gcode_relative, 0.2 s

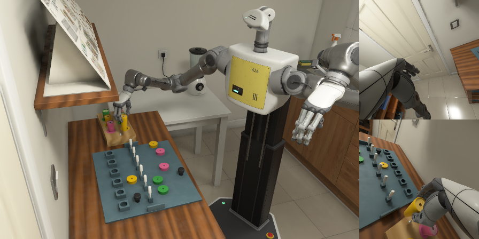R 497 -520 1038, 0 1 -100, 99 16 1, 32, tips 15 28 134, 26 76 135, 6 75 135, -11 47 60. L 510 483 1426, 0 0 -100, -100 0 0, 104, tips 9 10 133, 25 -112 135, 7 -113 135, -11 -113 131. Base. Camera 1328 794 1901, -60 -63 -49, -73 68 2

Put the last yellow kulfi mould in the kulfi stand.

T1 G91 G1 X-27.2 Y-38.1 Z-6.3 A-0.3 B0.1 C-1.0 S16.8
T1 M100 (thumb) 0.0 -0.9 -1.0
T2 G91 G1 X-0.3 Y-0.3 Z0.2
